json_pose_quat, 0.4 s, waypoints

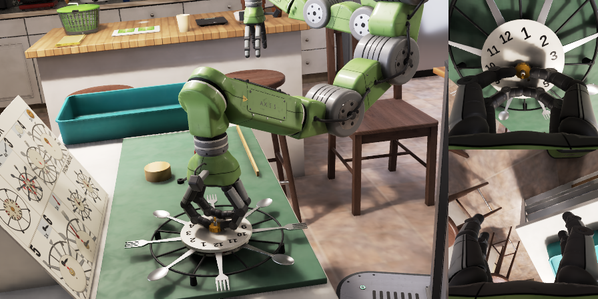R 516 -465 985, 0 0 -100, 0 100 0, 126, tips 18 -74 147, 18 74 147, -18 74 147, -18 -74 147. L 417 550 866, 0 0 -100, 99 -15 0, 19, tips 18 16 130, 18 -18 131, -18 -6 129, -18 6 130. Base. Camera 171 1389 1362, 24 -90 -37, -97 -23 -8
{"right": {"position": [0.516, -0.465, 0.985], "rotation": [0.000, 0.000, -1.000, 0.000], "gripper": 0.126, "thumb": [0.018, -0.074, 0.147], "index": [0.018, 0.074, 0.147], "middle": [-0.018, 0.074, 0.147], "ring": [-0.018, -0.074, 0.147]}, "left": {"position": [0.417, 0.550, 0.866], "rotation": [0.002, -0.760, -0.650, 0.000], "gripper": 0.019, "thumb": [0.018, 0.016, 0.130], "index": [0.018, -0.018, 0.131], "middle": [-0.018, -0.006, 0.129], "ring": [-0.018, 0.006, 0.130]}, "base": [0.000, 0.000, 0.000]}

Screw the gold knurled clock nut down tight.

{"left": {"position": [0.418, 0.550, 0.865], "rotation": [0.003, -0.732, -0.681, 0.000], "thumb": [0.018, 0.018, 0.130], "index": [0.018, -0.019, 0.131], "middle": [-0.018, -0.007, 0.130], "ring": [-0.018, 0.007, 0.130]}}
